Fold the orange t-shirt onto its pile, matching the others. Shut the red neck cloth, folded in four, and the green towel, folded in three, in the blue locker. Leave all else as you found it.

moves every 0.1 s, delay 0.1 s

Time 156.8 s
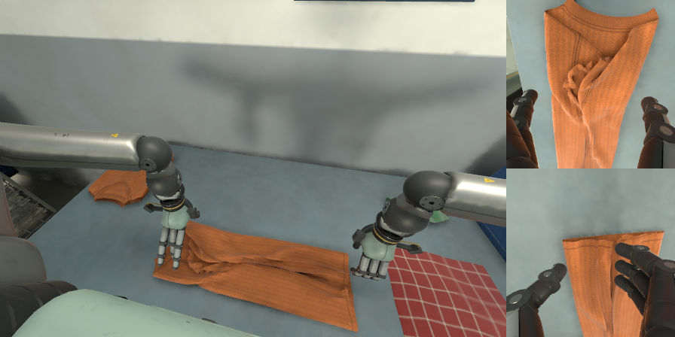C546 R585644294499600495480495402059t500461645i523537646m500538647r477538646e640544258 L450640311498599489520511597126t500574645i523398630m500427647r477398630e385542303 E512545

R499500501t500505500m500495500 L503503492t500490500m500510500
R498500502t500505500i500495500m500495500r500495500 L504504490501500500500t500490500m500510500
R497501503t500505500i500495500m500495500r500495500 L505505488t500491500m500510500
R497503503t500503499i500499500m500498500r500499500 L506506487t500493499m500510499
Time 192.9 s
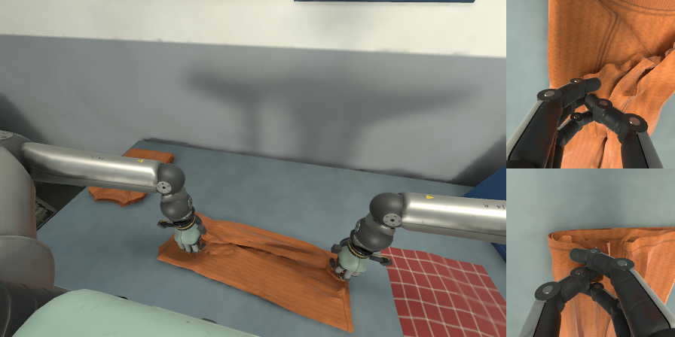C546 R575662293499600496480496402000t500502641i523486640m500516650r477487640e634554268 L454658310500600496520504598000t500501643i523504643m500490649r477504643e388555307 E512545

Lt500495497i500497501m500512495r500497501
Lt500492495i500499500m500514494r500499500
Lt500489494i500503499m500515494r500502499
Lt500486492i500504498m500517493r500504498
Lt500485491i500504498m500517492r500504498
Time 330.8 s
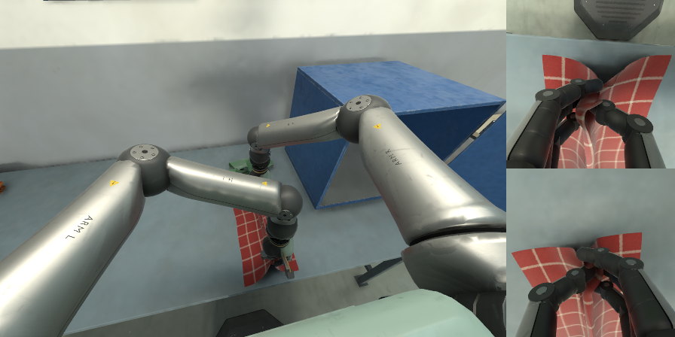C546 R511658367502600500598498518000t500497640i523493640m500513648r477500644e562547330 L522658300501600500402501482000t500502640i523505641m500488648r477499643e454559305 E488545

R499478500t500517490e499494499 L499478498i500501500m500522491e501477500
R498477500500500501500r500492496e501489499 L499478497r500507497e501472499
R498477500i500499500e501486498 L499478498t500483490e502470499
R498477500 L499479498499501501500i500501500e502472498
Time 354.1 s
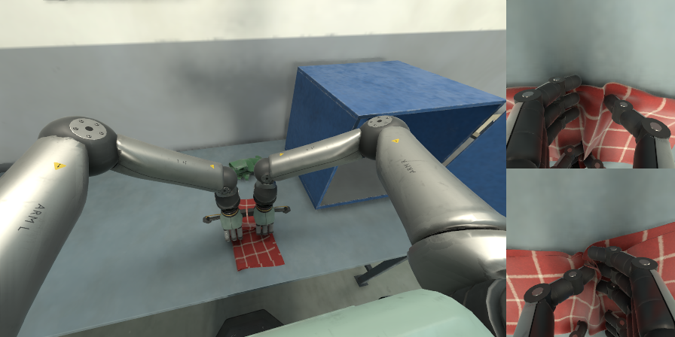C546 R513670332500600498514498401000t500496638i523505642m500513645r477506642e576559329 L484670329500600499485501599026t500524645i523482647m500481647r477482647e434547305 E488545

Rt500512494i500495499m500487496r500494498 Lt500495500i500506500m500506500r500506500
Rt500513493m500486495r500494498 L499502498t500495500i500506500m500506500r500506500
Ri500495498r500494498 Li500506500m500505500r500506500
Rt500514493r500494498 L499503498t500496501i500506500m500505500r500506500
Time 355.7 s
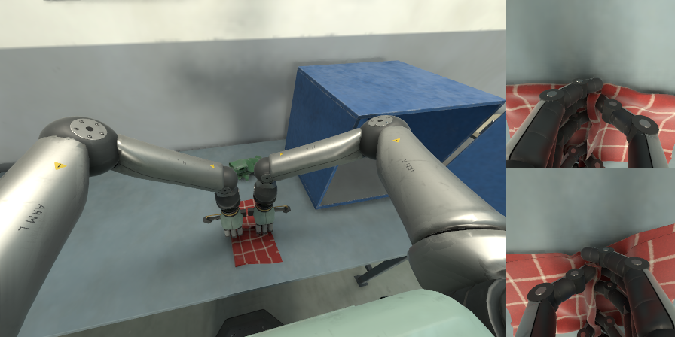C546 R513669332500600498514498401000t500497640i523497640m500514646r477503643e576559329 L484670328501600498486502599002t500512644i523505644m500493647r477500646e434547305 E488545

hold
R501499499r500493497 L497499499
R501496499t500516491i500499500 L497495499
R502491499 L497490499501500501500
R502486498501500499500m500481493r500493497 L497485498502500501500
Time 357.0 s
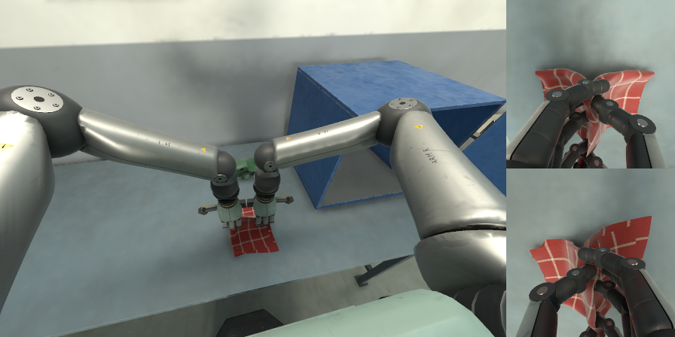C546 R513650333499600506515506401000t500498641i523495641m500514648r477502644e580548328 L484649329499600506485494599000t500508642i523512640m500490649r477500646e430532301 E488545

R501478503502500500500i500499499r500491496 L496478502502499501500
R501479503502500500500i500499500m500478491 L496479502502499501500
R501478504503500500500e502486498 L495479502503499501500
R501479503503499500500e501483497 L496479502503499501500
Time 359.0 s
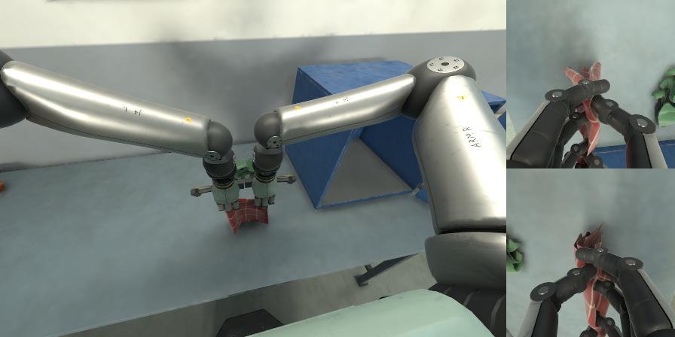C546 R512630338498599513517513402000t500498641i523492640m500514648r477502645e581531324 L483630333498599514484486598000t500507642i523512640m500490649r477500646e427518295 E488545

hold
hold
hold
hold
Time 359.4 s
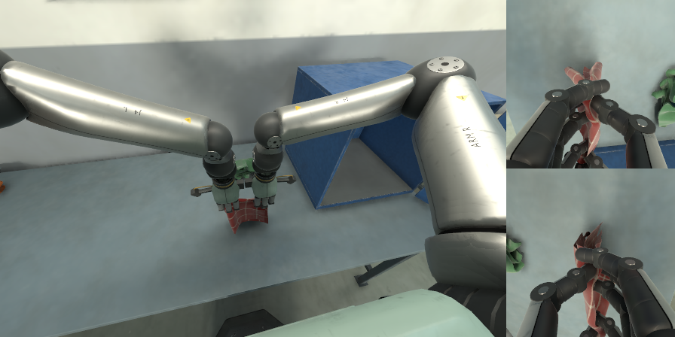C546 R512630338498599513517513402000t500498641i523492640m500514648r477502645e581531324 L483630333498599514484486598000t500507642i523512640m500490649r477500646e427518295 E488545

hold
hold
hold
hold
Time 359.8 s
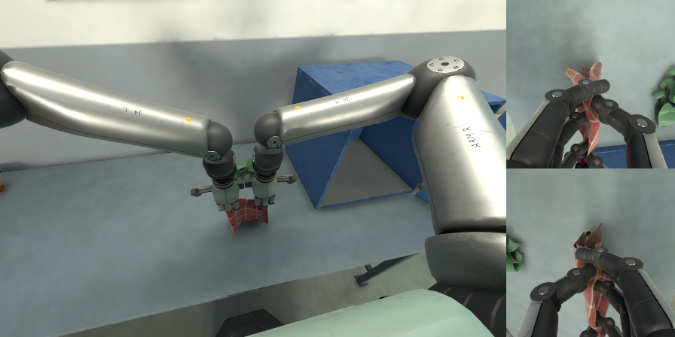C546 R512630338498599513517513402000t500498641i523492640m500514648r477502645e581531324 L483630333498599514484486598000t500507642i523512640m500490649r477500646e427518295 E488545

hold
hold
hold
hold
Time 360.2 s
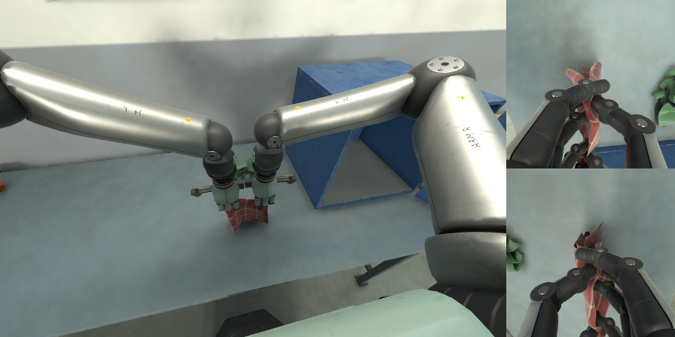C546 R512630338498599513517513402000t500498641i523492640m500514648r477502645e581531324 L483630333498599514484486598000t500507642i523512640m500490649r477500646e427518295 E488545

hold
hold
hold
B498496499
B495489498
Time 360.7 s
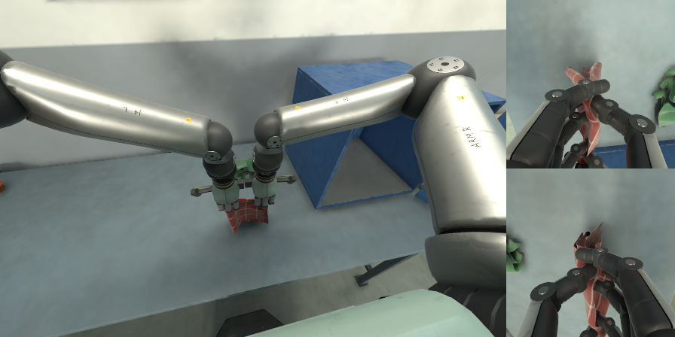C546 R512630338498599513517513402000t500498641i523492640m500514648r477502645e582531324 L483630333498599514484486598000t500507642i523512640m500490649r477500646e428518295 E488545

R504499498501500500500 B492482497
L501499498 B490475496
R505499499 B487468495
B484463494
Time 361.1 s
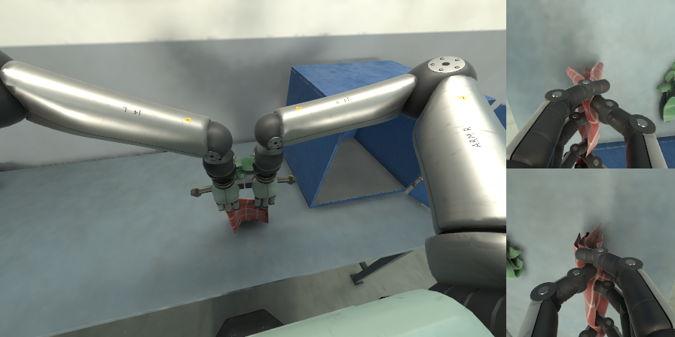C546 R512630337498599514517514402000t500498641i523492640m500514648r477502645e582531324 L483630333498599514483486598000t500507642i523512640m500490649r477500646e428518295 E488545

B481458492
B479453492
B477447491
B476445490
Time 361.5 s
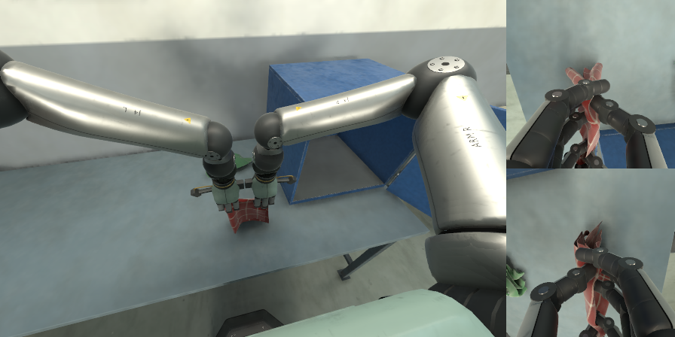C546 R512630337498599513517514402000t500498641i523492640m500514648r477502645e585531323 L483630333498599514483486598000t500507642i523512640m500490649r477500646e431518295 E488545

B474440489
B473439490
B471435489
B471435489
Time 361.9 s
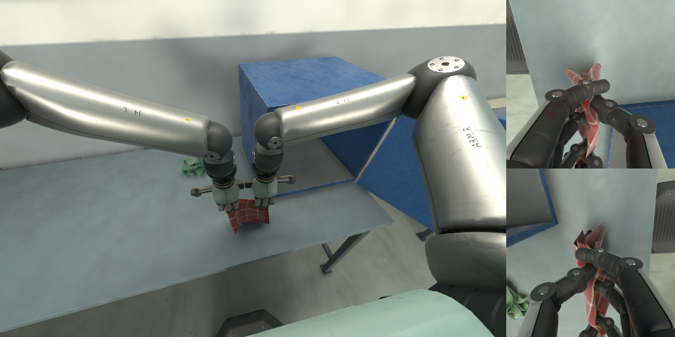C546 R512630337497599513517514402000t500498641i523492640m500514648r477502645e585531323 L483630333498599514484486598000t500507642i523512640m500490649r477500646e432518295 E488545

B471434488
B472435488
B472436489
B472437490
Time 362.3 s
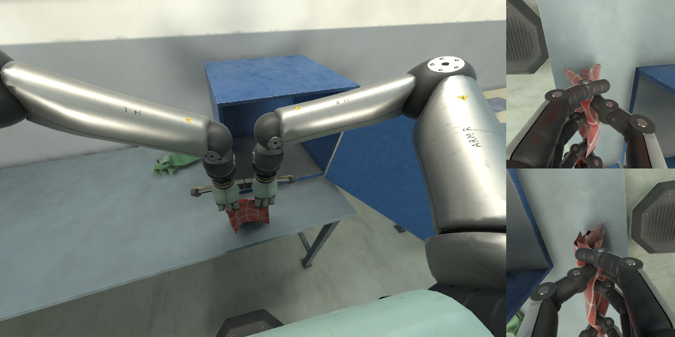C546 R511630338497599513517514402000t500498641i523492640m500514648r477502645e581531324 L483630333498599514484486598000t500507642i523512640m500490649r477500646e427518295 E488545

B474441490
B475444490
B477448491
B479451491
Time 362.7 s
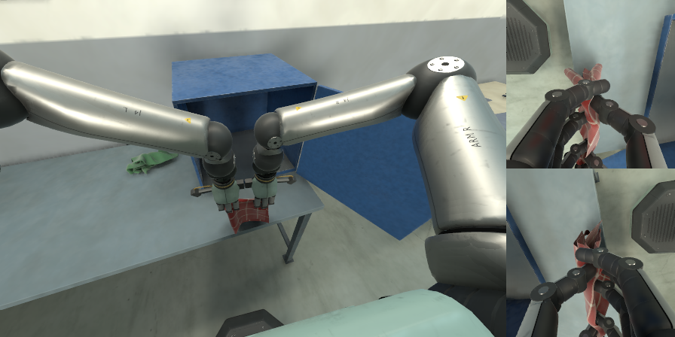C546 R511630338497599513517514402000t500498641i523492640m500514648r477502645e583531324 L482630333498599514484486598000t500507642i523512640m500490649r477500646e430518295 E488545

B481457492
B483462493
B486467495
B489473496
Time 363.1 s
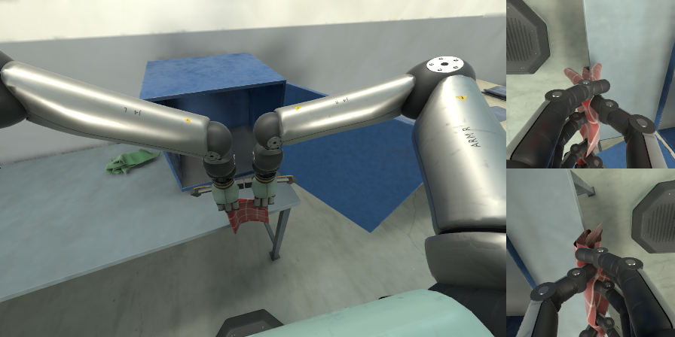C546 R511630338497599513517514402000t500498641i523492640m500514648r477502645e580531325 L482630333498599514484486598000t500507642i523512640m500490649r477500646e426518296 E488545

B492481497
B495488497
B497494499
hold
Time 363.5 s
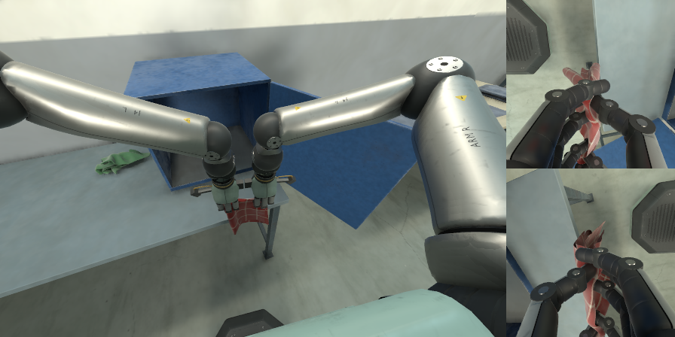C546 R511630338497599513517514402000t500498641i523492640m500514648r477502645e580531325 L482630333498599514484486598000t500507642i523512640m500490649r477500646e426518295 E488545

hold
hold
hold
hold
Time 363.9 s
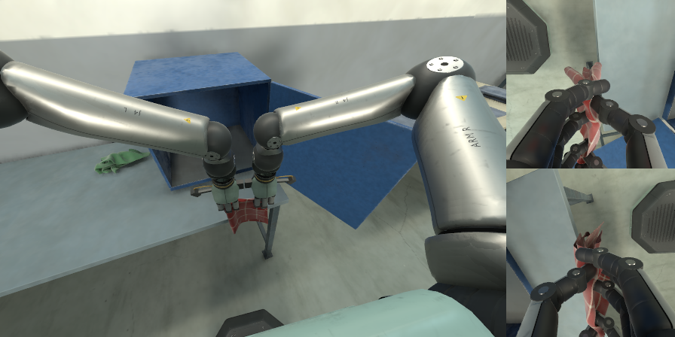C546 R512630338498599513517514402000t500498641i523492640m500514648r477502645e581531324 L483630333498599514484486598000t500507642i523512640m500490649r477500646e428518295 E488545

hold
hold
hold
R499499499500500500500 L499499499500500500500 E500499
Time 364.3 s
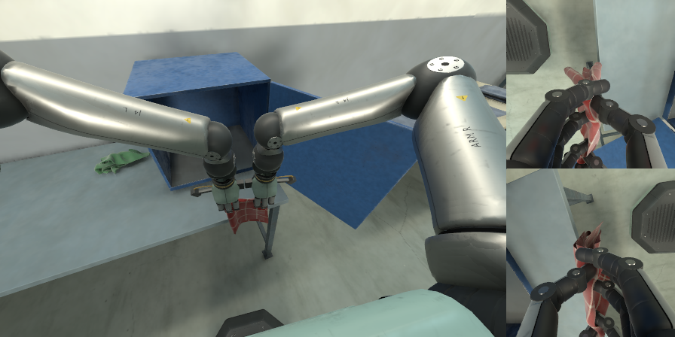C546 R511630338497599513517514402000t500498641i523492640m500514648r477502645e581531324 L483630333498599514484486598000t500507642i523512640m500490649r477500646e427518295 E488545

E500486
E500468
E500457
E500465
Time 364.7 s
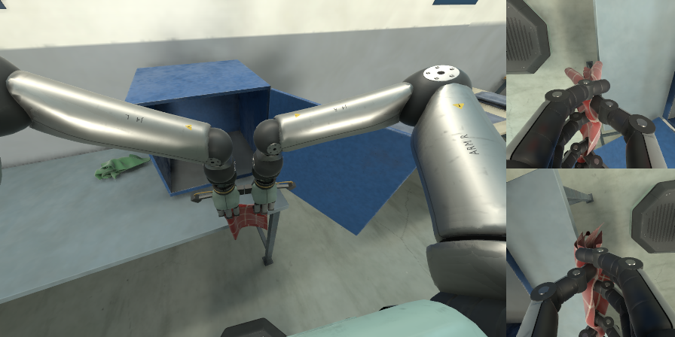C540 R511633337497599513517514402000t500498641i523492640m500514648r477501644e581534323 L483632332498599514484486598000t500507642i523512640m500490649r477501645e427520295 E488539

hold
hold
R501499499
hold
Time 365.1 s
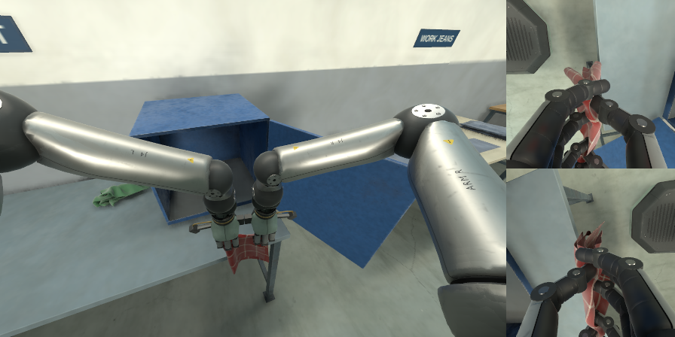C536 R511634336497599513517514402000t500498641i523492640m500514648r477501644e581535323 L483634331498599514484486598000t500507642i523512640m500490649r477501645e427522294 E488535

hold
hold
hold
hold
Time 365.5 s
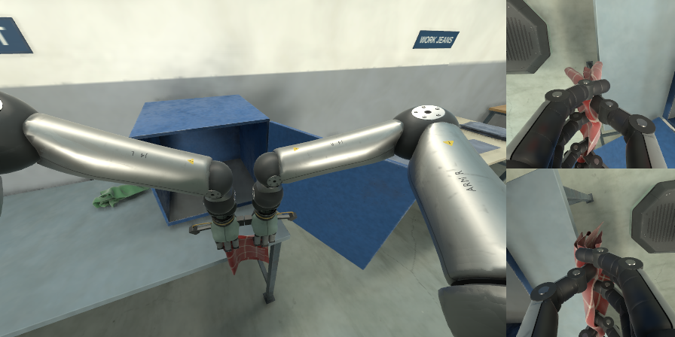C536 R511634336497599513517514402000t500498641i523492640m500514648r477501644e581535323 L483634331498599514484486598000t500507642i523512640m500490649r477501645e427522294 E488535

hold
R499498502501500500500 L497499501501499500500
R497498505502500500500 L494499504502499501500
R494498509504499500500 L491498507504499501500
R491497512505498501500 L489498510505498501500
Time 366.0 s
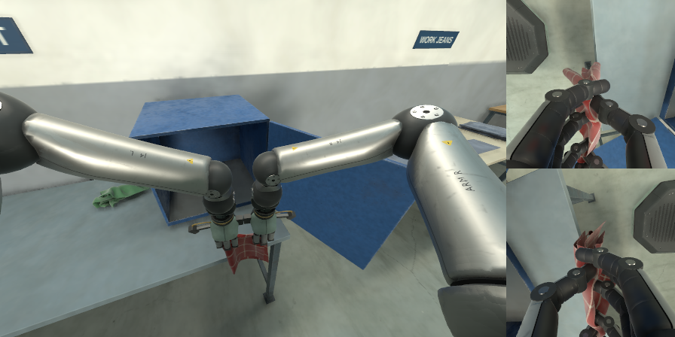C536 R509634339497598517519517403000t500498641i523492640m500514648r477501644e580535323 L481634334497598518483482597000t500507642i523512640m500490649r477501645e427522294 E488535

R489497515506498501500 L486498513505497502500
R488497518507498501500 L485498515506497502500
R488498518507498501500 L485498515507498502500
R487498518507498502500 L484498515507498502500
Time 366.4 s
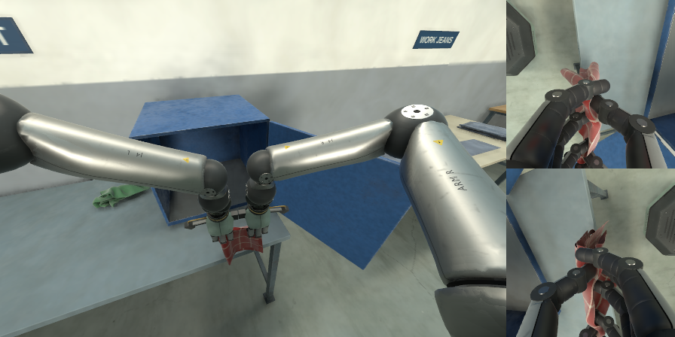C536 R504633346494597525521525406000t500498641i523492640m500514648r477501644e576535324 L476633340495597525480474595000t500507642i523512640m500490649r477501645e425522293 E488535

R487498518507498502500 L484498515507497502500
R487498518507498501500 L484498515507497502500
R487498517507498501500 L484499515507497502500e497500499
R487499518507498501500e489500502 L483500515507497502500e498500499
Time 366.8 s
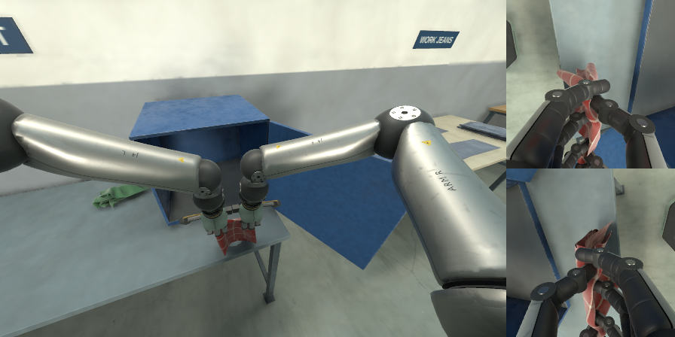C536 R498633355491594534523535409000t500498641i523492640m500514648r477501644e572536325 L470633347491594534478465591000t500507642i523512640m500490649r477501645e424521293 E488535

R487499518507499501500 L484499515507497501500e496503500
R487499517507499502500 L484498515507497501500e491509502
R487499517507498502500 L483499515507497502500e488514503
R487499518507498502500 L483500514506497503500e491511502
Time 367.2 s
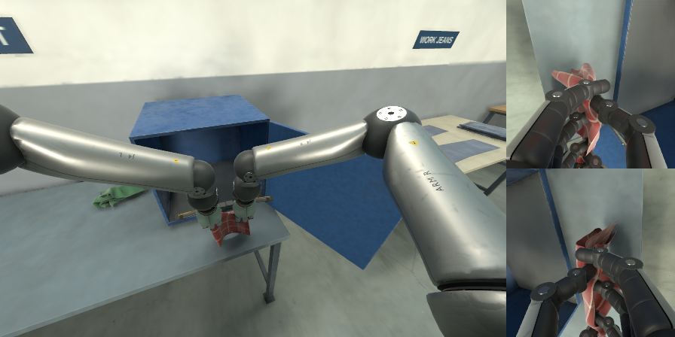C536 R492633363488590542525544414000t500498641i523492640m500515648r477501644e567537326 L464633355488590543475456586000t500507642i523512640m500490649r477501645e421524293 E488535

R486501517507498502500 L482501514506498503500
R487501517507498502500 L483501514507498502500
R487501517507498502500 L482501514507497502500
R487502516507498502500 L482501514506497503500e493511502
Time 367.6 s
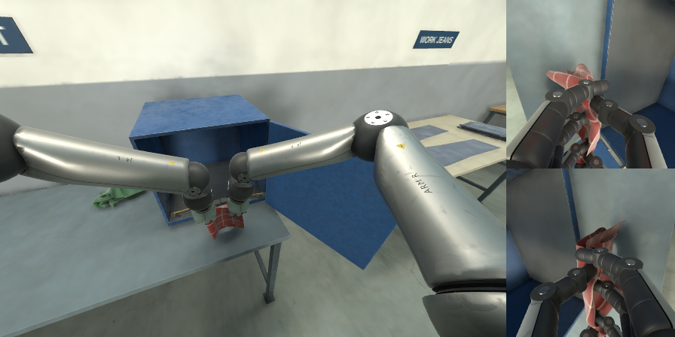C536 R485633370483585550526553419000t500499641i523492640m500515648r477501644e563539326 L458633361484585550474447581000t500507642i523513640m500490649r477501645e419527293 E488535

R486502517507499502500 L482502514507498503500e489516502
R486502517507499502500 L482503513507498502500e490515502
R486503516506498502500 L481503513506497502500e494512502
R487503515506498502500 L482503513506497502500e492513501
